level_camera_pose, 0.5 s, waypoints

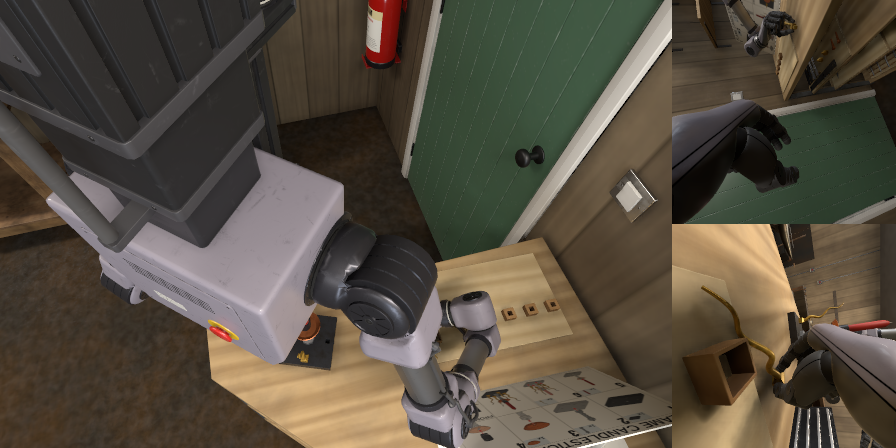R 143 1082 363, -44 77 46, -83 -15 -54, 2, tips 13 34 124, 22 59 125, 5 44 71, -11 40 64, -27 38 57. L -120 930 722, 51 54 67, -80 1 59, 33, tips 15 -23 124, 23 -70 125, 5 -70 125, -11 -40 66, -27 -38 59. Base. Camera 1100, -1 85 52, 100 1 0
R536770341456577546417485446002t500500500i500500500m500500500r500500500l500500500 L470733431551554567420501559033t500500500i500500500m500500500r500500500l500500500 B500500500

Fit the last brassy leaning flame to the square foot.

R536764341456577546417485446000t506522491i498478490m500500495r500500495l500500497 Lt500501500
